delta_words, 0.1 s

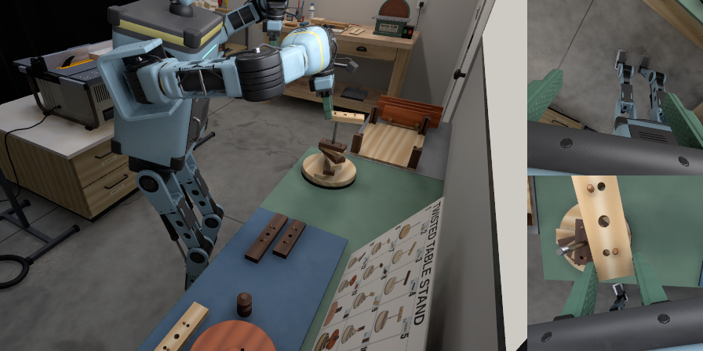R 215 418 955, 26 96 -6, -23 0 -97, 38. L 49 336 1300, 1 100 0, -13 0 -99, 110. Base. Camera 687, 2 57 82, 100 -3 0

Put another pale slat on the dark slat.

R away 19 tipnear 1 tipleft 1 close 10 L right 0 B500500500
